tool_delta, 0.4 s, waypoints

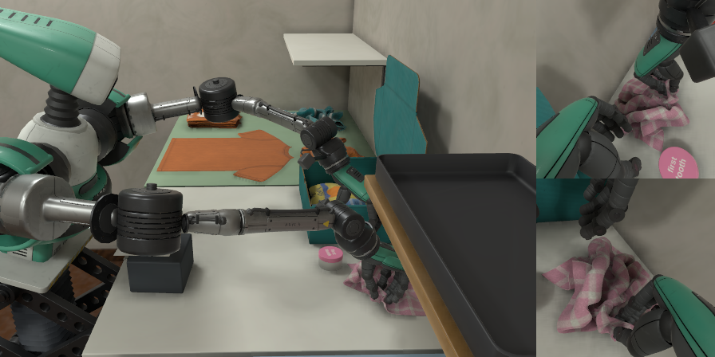R 224 602 828, 2 100 2, 92 -3 38, 1, tips 15 33 124, 21 49 125, 4 51 126, -13 47 122, -28 49 109. L 191 530 958, 0 100 0, -87 0 49, 36, tips 14 -21 124, 21 -72 125, 4 -72 125, -12 -73 121, -28 -74 109. Base. Camera 1418, 0 40 92, 100 0 0

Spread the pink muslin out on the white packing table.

R498499501500500500499t505539481i497477488m501487493r500500500l500500500 L500499501500500500501t500500500i500500500m500500500r500500500l500500500
